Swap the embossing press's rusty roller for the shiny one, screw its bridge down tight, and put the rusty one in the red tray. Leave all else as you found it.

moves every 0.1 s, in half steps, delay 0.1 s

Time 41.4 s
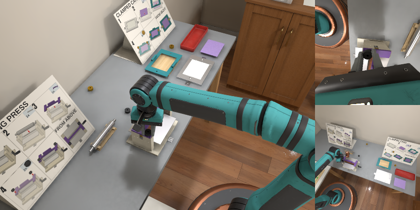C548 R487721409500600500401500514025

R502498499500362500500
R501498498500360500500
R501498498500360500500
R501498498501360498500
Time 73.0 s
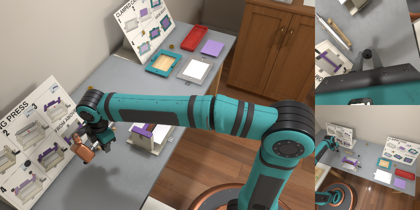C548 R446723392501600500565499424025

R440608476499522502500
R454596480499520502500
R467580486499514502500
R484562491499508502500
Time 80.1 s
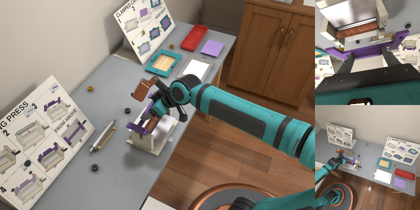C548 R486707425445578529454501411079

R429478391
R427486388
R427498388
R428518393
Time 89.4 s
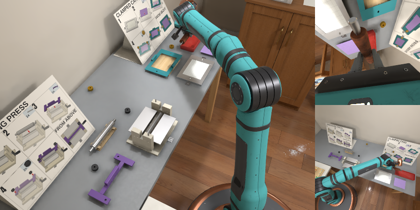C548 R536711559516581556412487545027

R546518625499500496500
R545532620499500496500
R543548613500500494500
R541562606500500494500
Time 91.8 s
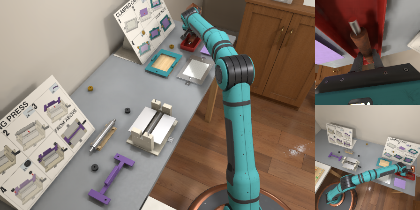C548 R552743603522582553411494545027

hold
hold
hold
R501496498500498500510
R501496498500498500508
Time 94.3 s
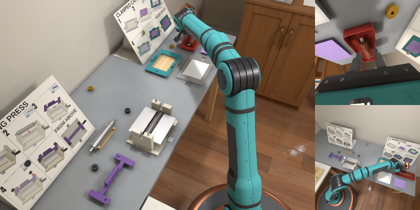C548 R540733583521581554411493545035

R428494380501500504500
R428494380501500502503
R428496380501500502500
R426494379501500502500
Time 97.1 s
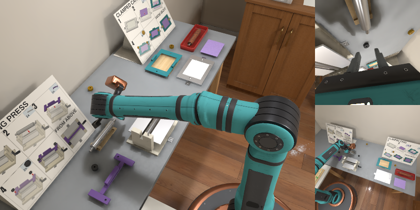C548 R455730444512580559413479545041

R429496389501500502500
R438496400
R452504425499500502500
R465514452
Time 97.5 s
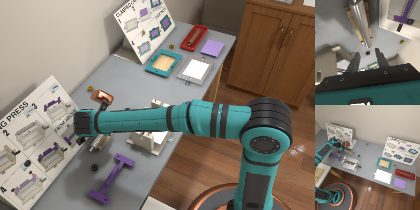C548 R444730428511579560413478545044

R480514475
R490508491499500502500
hold
hold
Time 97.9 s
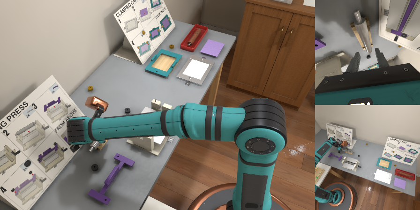C548 R440732422510579560413478545044

hold
hold
hold
R504498501
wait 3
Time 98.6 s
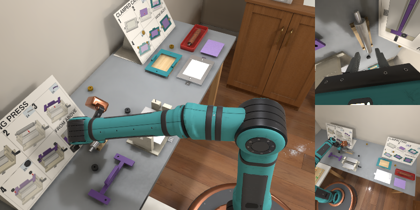C548 R440732422510580560414477545044

R503516511500500500496
R502534520500500500493
R501548523
R498550520
R496548513
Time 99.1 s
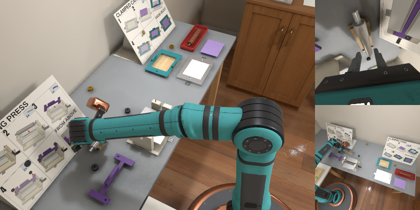C548 R440737424510580560414477545037

R495540509
R497526503
R499512502500500500497
hold
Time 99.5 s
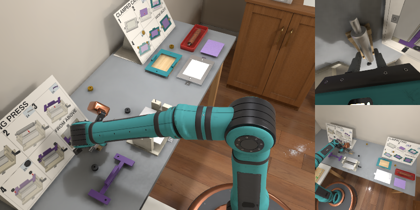C548 R439743426510580560413478545037

hold
hold
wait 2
R501498498499500502466
hold
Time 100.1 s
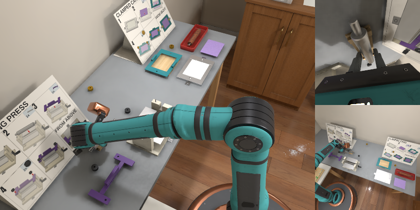C548 R439745426510580560413478545034

hold
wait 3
R502478499
R504458499
R512434502
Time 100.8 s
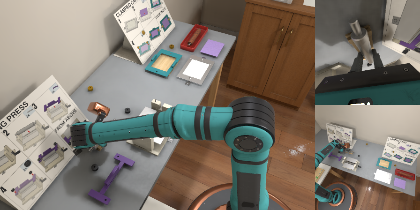C548 R439744426510580559414478545027

R522420503
R539404503503500503500
R553396504
R567390506505500506500
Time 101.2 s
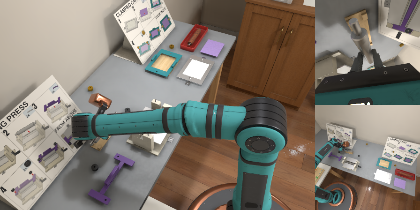C548 R442731427509580560414477545027

R577396509
R591410511505500506500
R603428512503500505500
R615454512505500506500
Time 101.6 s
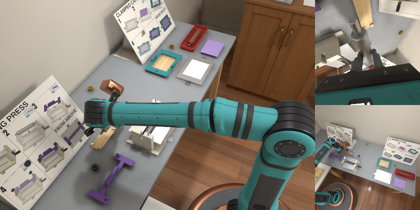C548 R456715428507579561414473544027

R622478512505500506500
R624498512
R622510512503500505500
R614518511503502505500
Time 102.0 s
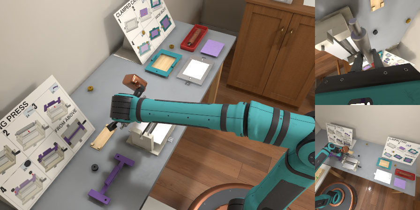C548 R476713431504578562415470544027

R598524509
R568528504
R537530501502500501500
R515520500
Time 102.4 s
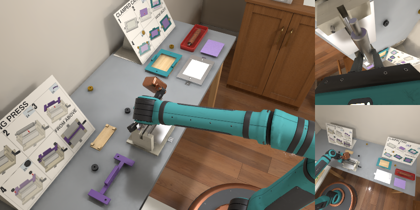C548 R491718433503578563416468544027

hold
hold
R501496496
hold
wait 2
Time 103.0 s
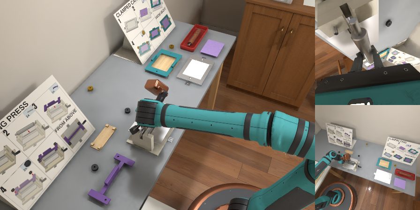C548 R491720433503578563416468544027

hold
hold
R501494496
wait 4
R501500498502500501500
R501504498
R501508498
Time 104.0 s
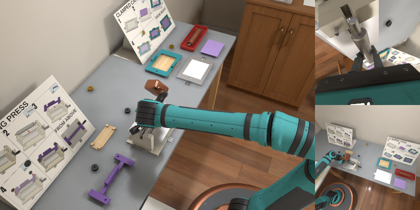C548 R491720433503578563416467544027

R502508499
R502508499
R502508499
R501510498
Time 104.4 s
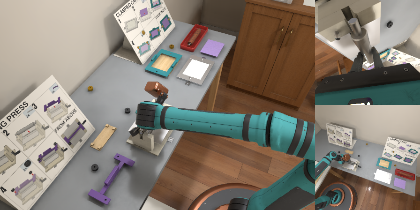C548 R491723433503577563416467544027

R501510498
R501510498
R502508499
R502508499
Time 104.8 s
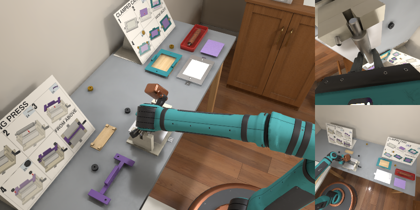C548 R491725433503577563416467544027

R502508499
R501510498
R501510498
R501508496
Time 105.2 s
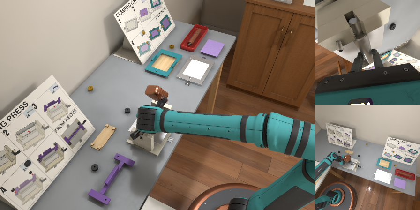C548 R491728433503577563416467544027

R503508497
R502508499
R502506499
hold
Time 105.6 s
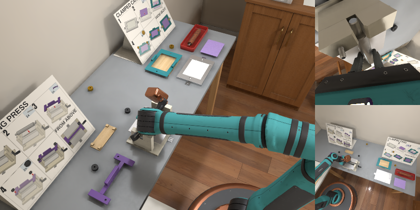C548 R491730433503577563416467544027

hold
R501500498501500498510
R502498499501500498507
hold
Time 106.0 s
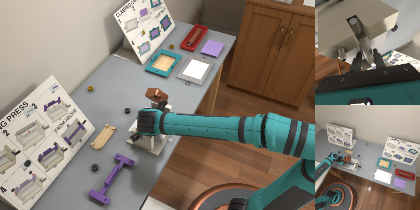C548 R491731433503577564416467544034

hold
hold
R507476496
R511454491500498500500
R509432478501490498500
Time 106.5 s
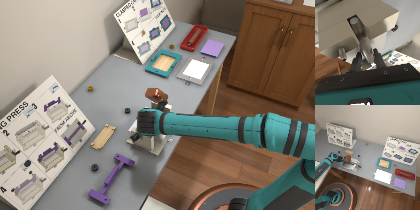C548 R492730433503577564416468543034

R497424461503476497500
R472426439505456491500
R449434420508440488500
R432446406509428484500
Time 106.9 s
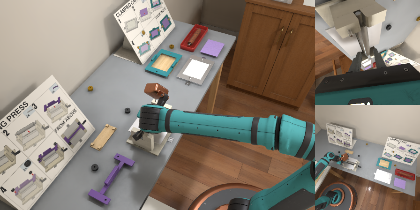C548 R491719427497576565411469533034

R424456398509422484500
R422472391509420484500
R421486388509420484500
R421506388508418486500
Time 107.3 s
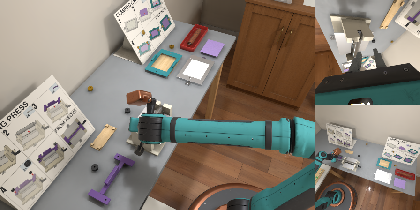C548 R481711413480574564403477497034

R424524391508418486530
R428542394508418486500
R433554398507420483540
R439564404507424483529
